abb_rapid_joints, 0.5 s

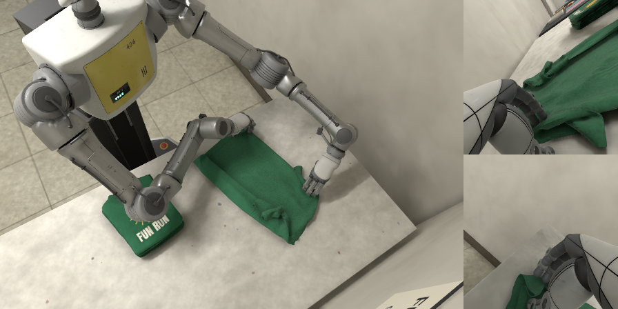R joints 50 11 -89 103 18 -47 41, 392 245 22, 4 17 -98, 24 95 18, 33, tips 15 26 134, 25 75 135, 6 75 135, -11 76 132. L joints 57 29 -37 38 101 -76 -87, 738 213 21, 1 -19 -98, -4 98 -19, 42, tips 14 -22 134, 25 -80 135, 7 -80 135, -12 -81 132. Torso joints 776. Base. Camera 748 -371 1165, -25 39 -89, 81 58 3
T_ROB_R: MoveAbsJ [49.6,10.7,-89.3,103.1,18.2,-46.7,40.8], vmax, fine, tool0;
T_ROB_R: g_MoveTo 32.9;
T_ROB_R: Set_thumb [14.5,26.0,134.0];
T_ROB_R: Set_index [24.8,74.9,135.4];
T_ROB_R: Set_middle [6.4,75.2,135.5];
T_ROB_R: Set_ring [-11.3,75.8,131.5];
T_ROB_L: MoveAbsJ [56.6,28.6,-37.1,37.6,101.3,-76.1,-86.9], vmax, fine, tool0;
T_ROB_L: g_MoveTo 41.7;
T_ROB_L: Set_thumb [13.9,-22.2,133.7];
T_ROB_L: Set_index [25.1,-80.1,135.3];
T_ROB_L: Set_middle [6.8,-80.2,135.5];
T_ROB_L: Set_ring [-11.7,-80.5,131.6];
Set_torso [775.5];
Set_base [0.0,0.0,0.0];

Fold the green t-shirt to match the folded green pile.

T_ROB_R: MoveAbsJ [49.6,10.7,-89.3,103.1,18.2,-46.6,40.8], vmax, fine, tool0;
T_ROB_R: g_MoveTo 18.5;
T_ROB_R: Set_thumb [15.7,37.1,132.0];
T_ROB_R: Set_index [23.8,69.0,134.4];
T_ROB_R: Set_middle [6.4,72.0,134.5];
T_ROB_R: Set_ring [-11.3,68.4,131.5];
T_ROB_L: MoveAbsJ [56.8,28.2,-36.9,36.6,101.4,-76.2,-87.5], vmax, fine, tool0;
T_ROB_L: g_MoveTo 42.0;
T_ROB_L: Set_thumb [13.9,-21.3,133.8];
T_ROB_L: Set_index [25.1,-79.0,135.3];
T_ROB_L: Set_middle [6.7,-79.4,135.4];
T_ROB_L: Set_ring [-11.7,-79.5,131.6];
Set_base [0.1,0.2,0.0];
